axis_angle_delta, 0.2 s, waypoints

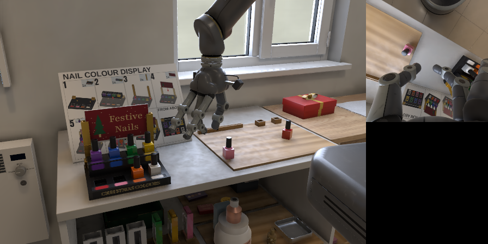R 597 191 934, 0 1 -100, -53 85 1, 28, tips 0 -27 176, 30 124 157, 0 25 178, -30 125 157. Camera -232 450 1260, 92 -20 -34, -21 -98 -1

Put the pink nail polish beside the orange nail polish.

position: 1.3 -4.7 -0.7; rotation: -0.58 0.03 -0.81 1.2; gripper: 2.8; thumb: 0.0 0.0 0.0; index: 0.0 0.1 0.0; middle: 0.0 0.0 0.0; ring: 0.0 0.0 0.0
